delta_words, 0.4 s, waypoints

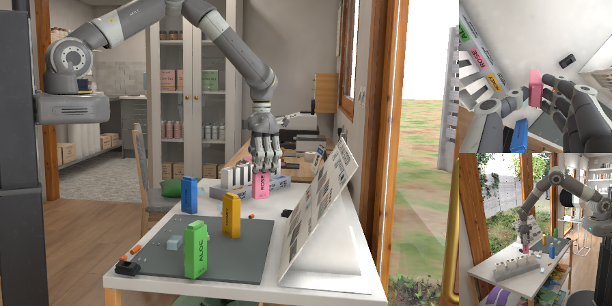R 106 292 1447, 2 100 -3, 38 -4 -93, 21, tips 0 -23 175, 30 20 178, 0 22 178, -30 20 178. Base. Camera 438, 0 17 99, 100 -1 0

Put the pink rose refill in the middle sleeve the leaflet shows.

R left 1 up 8 away 3 tipaway 0 close 14t500522491i500489496m500487496r500488496 B500500500
